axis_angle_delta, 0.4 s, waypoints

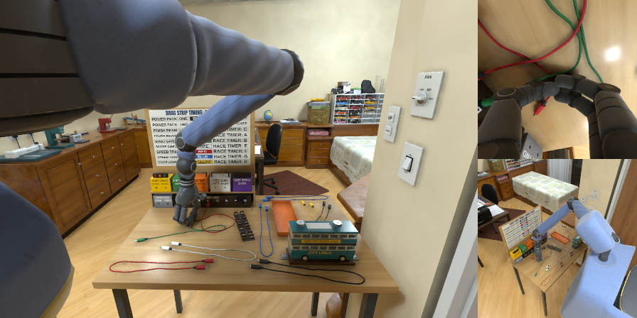R 710 -235 5, 3 6 -100, -88 48 0, 0, tips 0 -8 159, 15 5 159, -15 5 161. Base. Camera -122 -425 556, 95 -4 -31, -5 -100 -2

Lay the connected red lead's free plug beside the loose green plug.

position: 0.0 0.1 0.0; rotation: -0.70 0.64 0.30 0.1; gripper: 2.0; thumb: 0.0 -1.3 0.0; index: 0.0 1.4 0.0; middle: 0.0 1.6 -0.1
